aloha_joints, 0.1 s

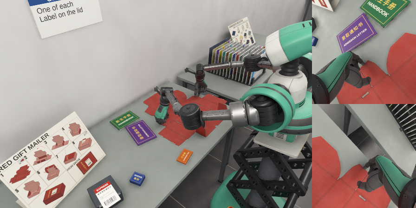R joints 80 25 -86 60 68 -86 116, 603 -166 29, -9 41 -91, 16 -89 -42, 28, tips 15 18 124, 15 79 126, 6 43 74, -10 40 66, -21 40 59. L joints 77 30 -81 64 63 -87 115, 600 201 28, -7 -40 -91, -16 -90 41, 27, tips 15 -19 124, 14 -78 126, 6 -44 75, -10 -40 67, -21 -39 60. Torso joints 252. Base. Camera -134 970 930, 58 -56 -59, -72 -69 -6
[1.344, 0.524, -1.414, 1.109, 1.106, -1.514, 2.000, 0.28, 0.015, -0.019, 0.124, 0.014, -0.078, 0.126, 0.006, -0.044, 0.075, -0.010, -0.040, 0.067, -0.021, -0.039, 0.060, 1.395, 0.439, -1.496, 1.048, 1.180, -1.498, 2.028, 0.29, 0.015, 0.018, 0.124, 0.015, 0.079, 0.126, 0.006, 0.043, 0.074, -0.010, 0.040, 0.066, -0.021, 0.040, 0.059, 0.252, 0.000, 0.000, 0.000]

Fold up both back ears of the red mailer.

[1.347, 0.523, -1.410, 1.117, 1.112, -1.521, 2.003, 0.25, 0.015, -0.019, 0.124, 0.016, -0.073, 0.126, 0.006, -0.044, 0.075, -0.010, -0.040, 0.066, -0.021, -0.039, 0.060, 1.398, 0.436, -1.491, 1.055, 1.184, -1.505, 2.031, 0.26, 0.015, 0.018, 0.124, 0.015, 0.073, 0.126, 0.006, 0.043, 0.074, -0.010, 0.040, 0.065, -0.021, 0.040, 0.059, 0.252, 0.000, 0.000, 0.000]
